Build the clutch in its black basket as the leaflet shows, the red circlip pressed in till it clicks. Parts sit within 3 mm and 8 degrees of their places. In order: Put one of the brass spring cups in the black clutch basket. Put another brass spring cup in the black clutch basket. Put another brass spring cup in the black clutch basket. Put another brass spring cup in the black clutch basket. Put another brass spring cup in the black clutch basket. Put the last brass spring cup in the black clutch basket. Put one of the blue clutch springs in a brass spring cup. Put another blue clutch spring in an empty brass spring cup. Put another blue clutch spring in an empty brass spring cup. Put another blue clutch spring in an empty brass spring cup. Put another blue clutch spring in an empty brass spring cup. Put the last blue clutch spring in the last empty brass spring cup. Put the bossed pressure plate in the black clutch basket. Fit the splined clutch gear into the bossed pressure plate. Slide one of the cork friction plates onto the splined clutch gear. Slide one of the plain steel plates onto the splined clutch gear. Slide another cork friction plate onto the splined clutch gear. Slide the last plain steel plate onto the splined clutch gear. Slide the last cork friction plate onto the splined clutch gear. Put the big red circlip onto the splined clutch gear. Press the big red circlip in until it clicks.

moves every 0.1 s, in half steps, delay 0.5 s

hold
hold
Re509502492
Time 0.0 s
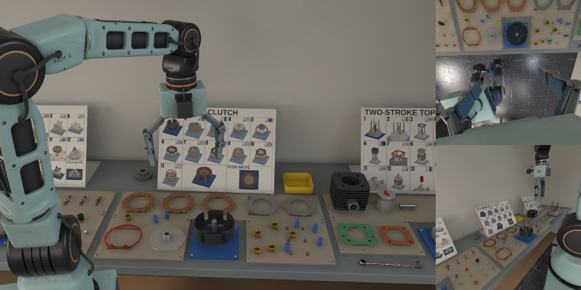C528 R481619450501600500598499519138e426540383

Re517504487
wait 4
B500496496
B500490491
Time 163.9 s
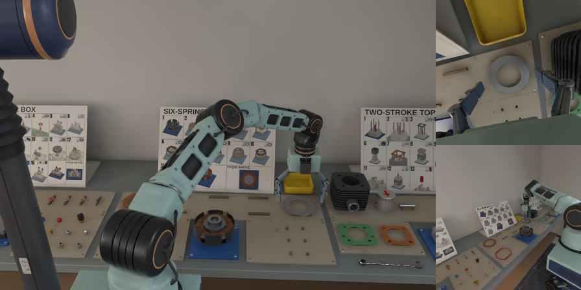C528 R566701524500600499600500495127e500605473

R502510501500500500490
R502518501
R502516501
hold
hold
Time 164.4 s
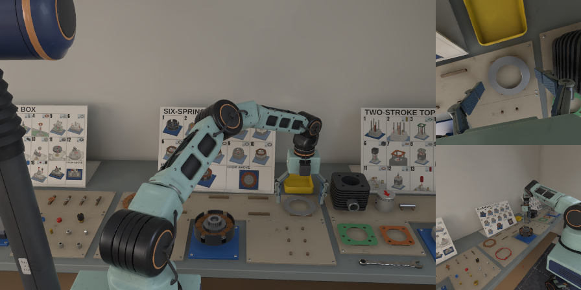C528 R566701524501600500600499495127e499604473

hold
hold
R501500498500500500488
hold
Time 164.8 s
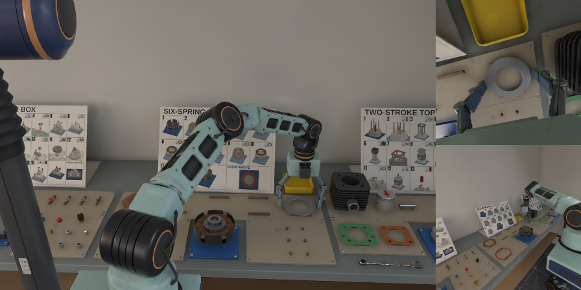C528 R567703525501600500600499495117e500606474

hold
hold
hold
hold
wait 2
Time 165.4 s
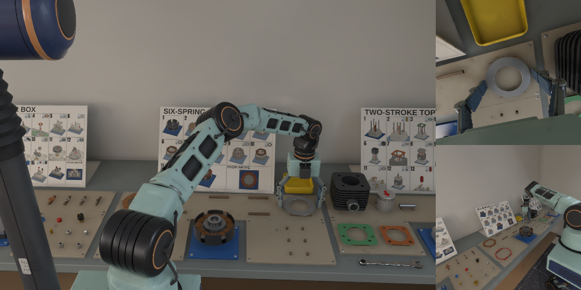C528 R567704524501600500600499495110e500606474

R500490500
R498476499
R488446493
R470420485
R442412469
R418424450e413396479
R401452440
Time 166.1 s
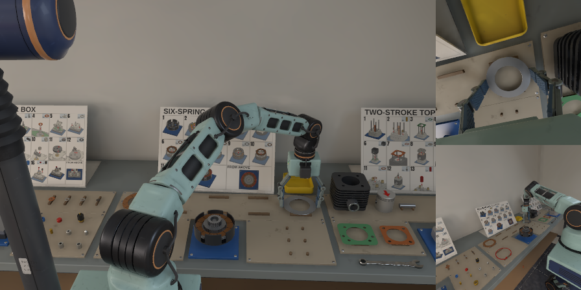C528 R567702524501600500600499495107e500606473

R392478435
R390494434497502501500
R387498432
R389500431e427442451
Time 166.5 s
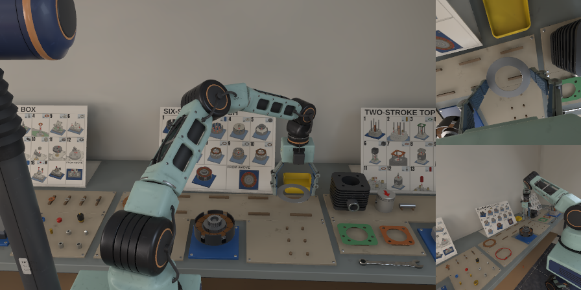C528 R558686519501600501600499495107e492591471

R390500434e432448447
R388500433e438450439
R392500435e447454435
R408500444e460464442
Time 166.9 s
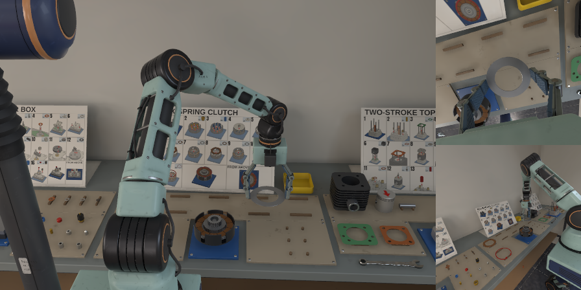C528 R531682504501600501600499495107e468567460

R428500456e471474453
R458504473
R481508489
R494514499
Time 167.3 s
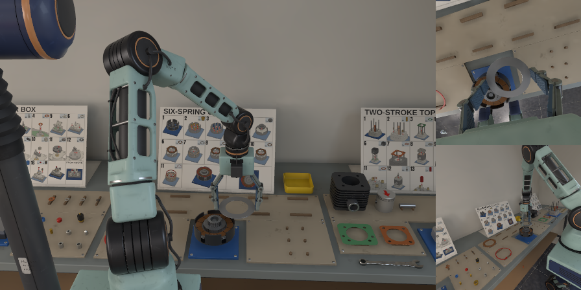C528 R510682492501600501600499495107e457558450

R500520500499500502500
R502514501
hold
hold
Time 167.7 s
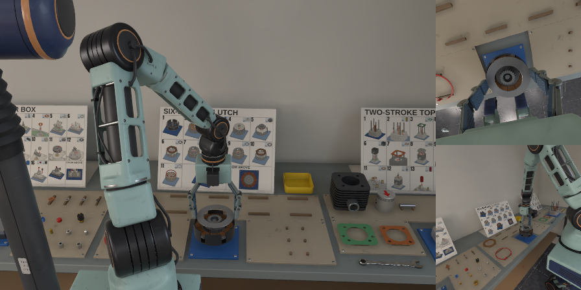C528 R496682484501600500600499495107e450551440

hold
R500500500
hold
hold
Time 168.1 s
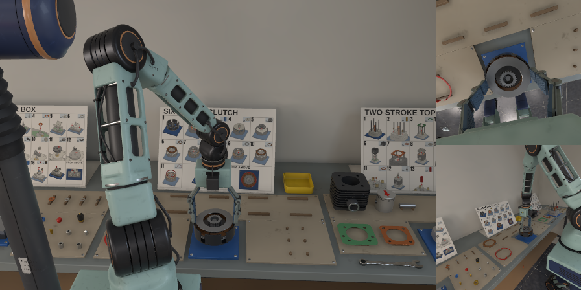C528 R496686484500600500600500495107e451553442

hold
R499500502
R499504502
R499506502
R500504500
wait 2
R500500500500500500508
hold
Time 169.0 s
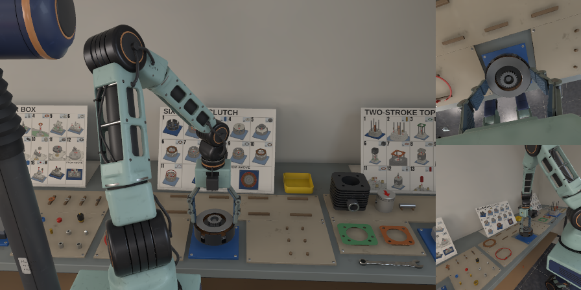C528 R496686484500600500600500495107e451553442

hold
hold
hold
R500498500
R500496500
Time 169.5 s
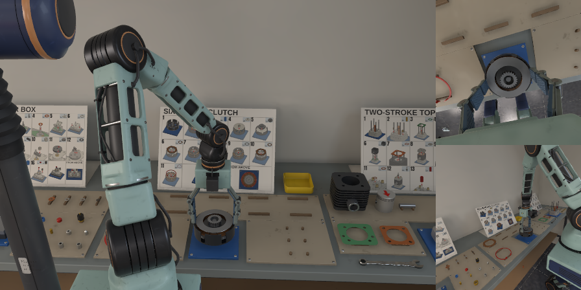C528 R496686484500600500600500495108e451553443

R500494500
hold
R500498500
hold
hold
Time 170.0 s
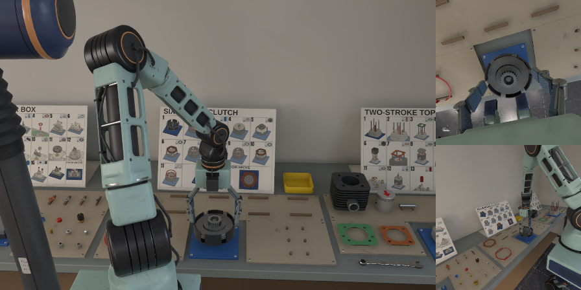C528 R496686484500600500600500495116e451553443

R500490500500500500513
R497480501
R488482509
R472490521
R447496539
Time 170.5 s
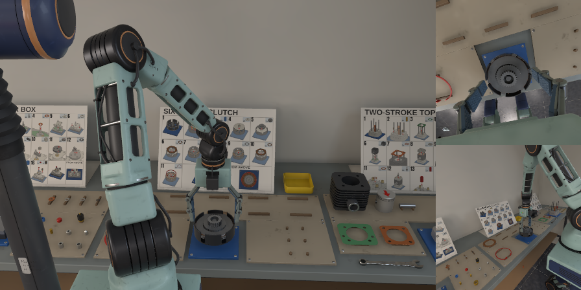C528 R496685484500600500600500495116e451553442

R425498554
R410500564e448522514
R402502570e444528516
R402502570e451528518
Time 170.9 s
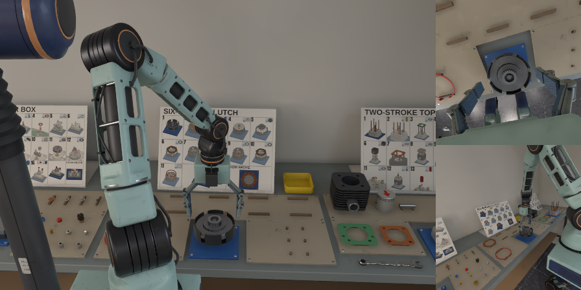C528 R495682485500600500600500495128e450552440

R401500572e452530519
R401500572501502503500e454534520
R399500571e457538522
R401502572e458540524
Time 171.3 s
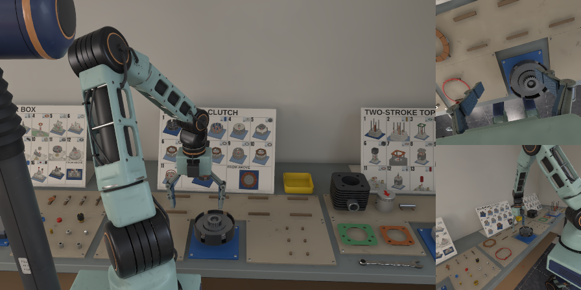C528 R480682496501600500600499495128e442554442

R404510569
R410534564
R423556553
R451570536
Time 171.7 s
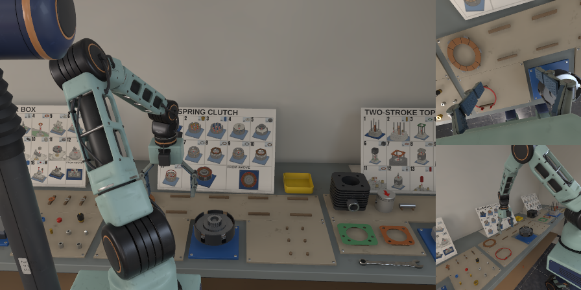C528 R460682512501600499600499494128e430562446

R475574520
R491556508
R498532503
R502510501
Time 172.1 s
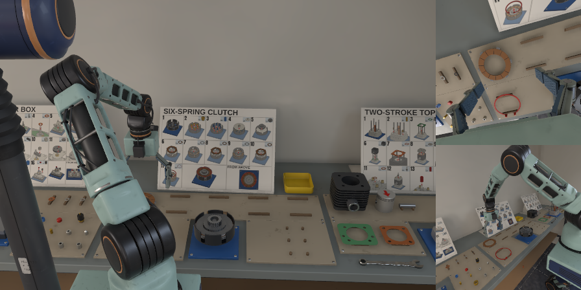C528 R439685527501600499600499494128e422572453

hold
hold
R500500500
hold
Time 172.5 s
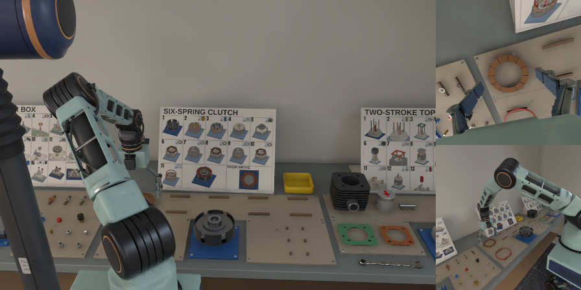C528 R431699533501600499600499494128e418583459

hold
R500508500
R500514500500498500500e494512503
R500516500
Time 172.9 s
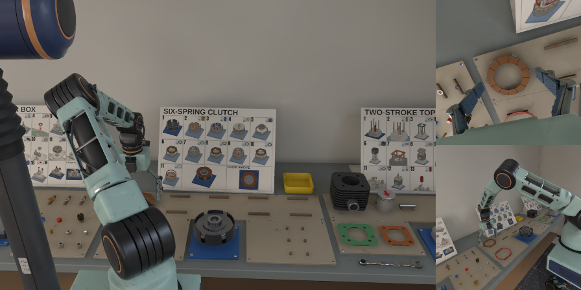C528 R431701533500600500600500494128e419583460

R500514500
R500510500
hold
hold
hold
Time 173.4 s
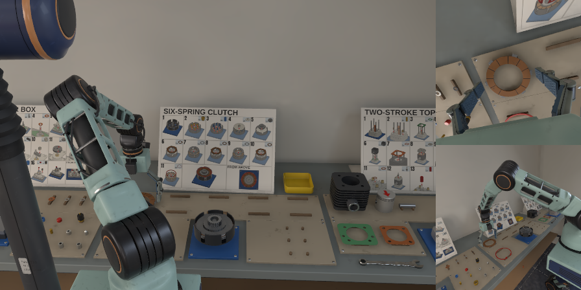C528 R431703533500600500600500495128e418585460

R500500500500500500489
hold
hold
hold
hold
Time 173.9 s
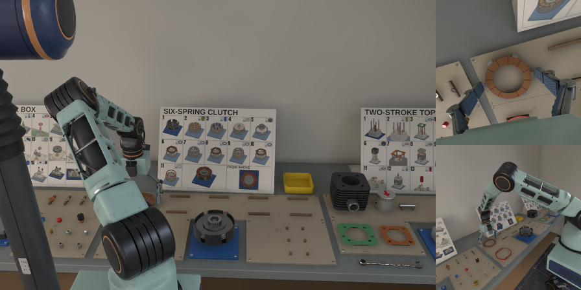C528 R431704533500600500600500495129e418586461

hold
R500490500
R503476499
R511446493
R524422482
R553414461
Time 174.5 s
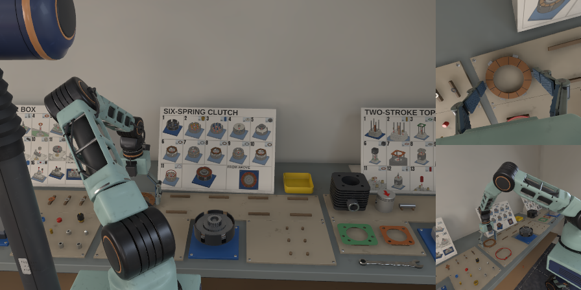C528 R431704533500600500600500495120e418586461

R580424442e531428454
R595454432
R602482427498500499500
R606496425
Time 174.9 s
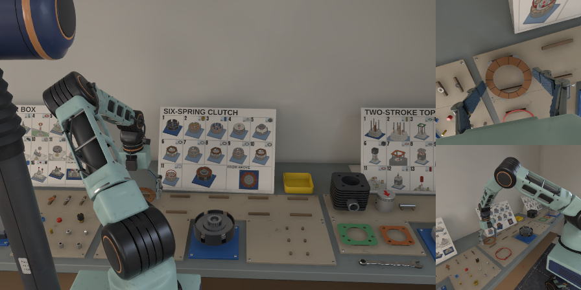C528 R433696532500600500600500495120e419582459

R607498423
R606500425e545468482
R606500425e544472484
R604500424e548474484
